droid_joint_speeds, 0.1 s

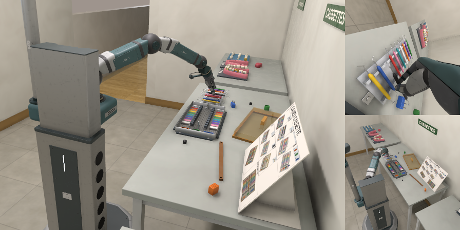R joints 37 61 54 24 -45, 676 -477 70, -9 -46 -88, 100 -3 -9, 0, tips 15 37 124, 16 56 126, 6 45 63. Torso joints 616. Base. Camera -1025 -702 656, 88 25 -41, 30 -95 7

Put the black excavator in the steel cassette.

[0.01, -0.05, 0.08, -0.04, 0.00, 1.00, 0.000, 0.000, 0.000, 0.000, 0.000, 0.000, 0.000, 0.000, 0.000, 0.000, -0.043, 0.000, -0.01]
